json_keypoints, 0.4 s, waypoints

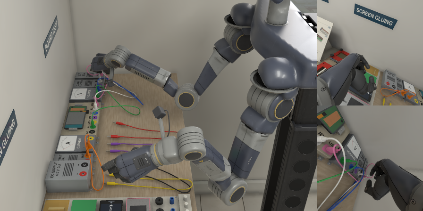R 602 -432 120, -16 -68 -72, 97 -25 3, 6, tips 18 32 106, 18 62 108, 6 43 74, -10 40 67, -22 39 59. L 514 296 243, 50 -63 -59, -78 -62 0, 14, tips 17 -27 106, 17 -68 108, 6 -44 74, -10 -40 66, -21 -39 60. Base. Camera 430 1170 999, -3 -83 -55, -100 3 1
{"right": {"points": [621.1, -350.8, 205.7, 589.8, -429.1, 119.3, 614.5, -435.5, 119.9], "thumb": [17.7, 32.1, 106.4], "index": [18.2, 62.1, 108.1], "middle": [5.8, 43.3, 73.8], "ring": [-9.9, 40.1, 66.5], "little": [-21.6, 39.2, 59.3]}, "left": {"points": [454.2, 371.6, 314.1, 500.6, 284.9, 243.1, 527.5, 306.2, 243.0], "thumb": [17.1, -26.5, 106.4], "index": [17.3, -67.8, 107.8], "middle": [6.4, -43.8, 74.3], "ring": [-9.9, -39.9, 66.1], "little": [-21.4, -38.8, 59.7]}, "base": [0.0, 0.0, 0.000]}

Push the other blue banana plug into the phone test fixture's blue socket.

{"right": {"points": [625.4, -398.8, 229.2, 581.1, -439.4, 124.5, 602.2, -454.5, 124.6], "thumb": [17.7, 31.4, 106.6], "index": [17.6, 62.3, 108.2], "middle": [6.6, 43.1, 74.6], "ring": [-9.9, 40.2, 66.2], "little": [-20.9, 39.5, 58.4]}, "left": {"points": [454.0, 371.3, 314.4, 500.0, 284.3, 243.5, 527.6, 306.2, 243.4], "thumb": [16.4, -26.8, 106.6], "index": [17.6, -67.6, 107.5], "middle": [6.4, -43.8, 74.5], "ring": [-9.9, -40.0, 66.2], "little": [-21.2, -38.8, 59.7]}, "base": [0.0, 0.3, 0.000]}
